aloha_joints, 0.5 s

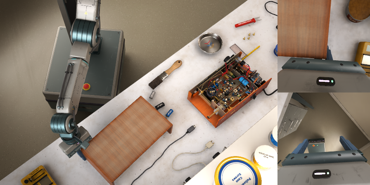R joints 46 0 67 0 -113 0, 725 -239 174, 0 0 -100, 0 -100 0, 110. L joints 49 -5 39 -21 -74 57, 805 239 47, 24 27 -93, 77 -64 1, 8. Torso joints 885. Camera 1223 530 1474, -44 -7 -89, -10 99 -3
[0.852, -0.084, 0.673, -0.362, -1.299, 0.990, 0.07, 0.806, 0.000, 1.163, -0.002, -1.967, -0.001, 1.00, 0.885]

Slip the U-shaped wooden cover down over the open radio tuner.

[0.798, -0.078, 0.982, -0.410, -1.552, 0.867, 0.00, 0.804, 0.000, 1.166, -0.002, -1.967, -0.001, 1.00, 0.885]
